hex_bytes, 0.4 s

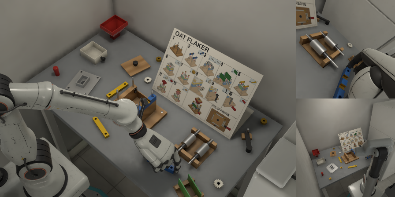R 25 1224 667, 0 100 0, 87 0 -49, 74, tips 22 2 177, 22 132 178, 9 62 92, -14 58 82, -31 58 74. Base. Camera 2101, -1 78 63, 100 2 0

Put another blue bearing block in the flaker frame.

84E7836138007FC71A8F28008008008008008008008187ED8048147F07F980C7F9800800800
